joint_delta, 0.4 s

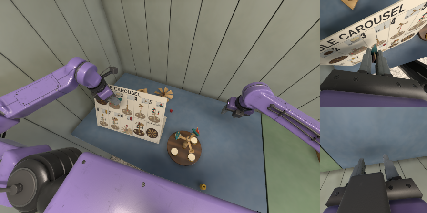R joints 79 58 98 113 -78 -101 -88, 517 -228 197, 26 -3 -97, 10 100 0, 49. L joints 116 98 70 135 61 99 -28, 387 330 251, 21 -15 -97, -57 -82 0, 16. Torso joints 829. Base. Head 17 56. Camera 118 21 713, 54 16 -83, 29 -96 0

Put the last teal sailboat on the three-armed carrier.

R468506502480460537464500 L516284507477610429549494 T498 E500500
